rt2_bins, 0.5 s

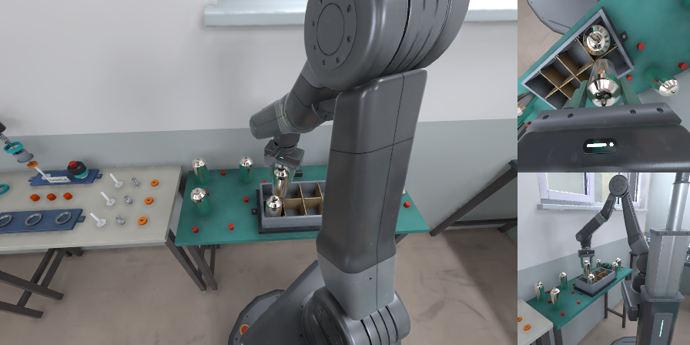R 252 375 181, 0 0 -100, -38 92 0, 55. Base. Camera -119 61 745, 43 50 -75, 76 -65 0

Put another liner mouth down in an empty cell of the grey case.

0 165 47 128 128 128 128 142 128 128 128
